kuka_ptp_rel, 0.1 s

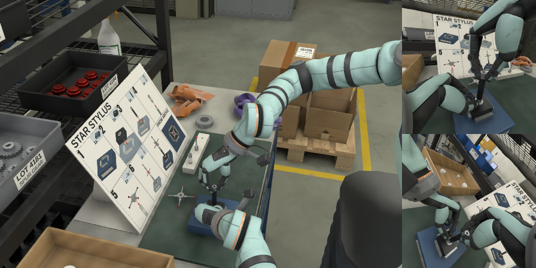R joints 58 34 -62 109 62 -91 85, 454 -12 988, -1 0 -100, 91 40 -1, 3, tips 12 31 104, 20 47 105, 5 47 105. L joints 33 37 -55 104 32 -42 101, 455 6 927, 1 -74 -67, -100 -1 0, 0, tips 15 -32 104, 14 -45 104, 5 -37 61. Torso joints 341. Base. Camera 284 649 1649, 24 -77 -59, -96 -28 -2

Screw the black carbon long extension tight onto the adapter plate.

R: PTP_REL {A1 0.05, A2 -2.49, A3 0.09, A4 -1.00, A5 1.68, A6 -8.14, A7 10.72}
R: GRIP(0.0)
R: SET_thumb({thumb_x -0.9, thumb_y -3.8, thumb_z 1.4})
R: SET_index({index_x 0.6, index_y 2.0, index_z 0.9})
R: SET_middle({middle_x 0.1, middle_y 2.4, middle_z 1.9})
